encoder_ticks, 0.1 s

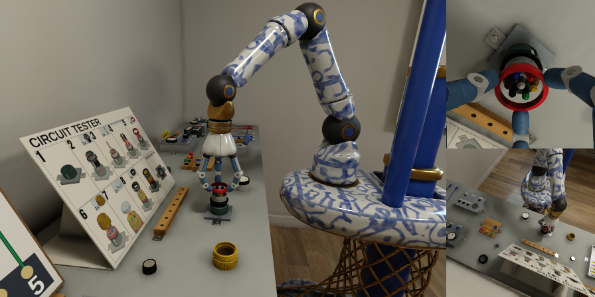R joints -12 21 25 111 -11 50 -61, 412 223 90, 0 0 -100, -22 97 0, 46, tips 0 -31 146, 28 16 146, -25 14 146. Torso joints 510. Base. Camera 301 856 390, 15 -94 -29, -99 -17 3
1912,2288,2327,3313,1919,2617,1359,46,0,-31,146,28,16,146,-25,14,146,510,0,0,2048

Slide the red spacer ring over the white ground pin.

1910,2294,2325,3317,1915,2607,1363,31,0,-19,142,13,7,140,-10,6,140,510,0,0,2048
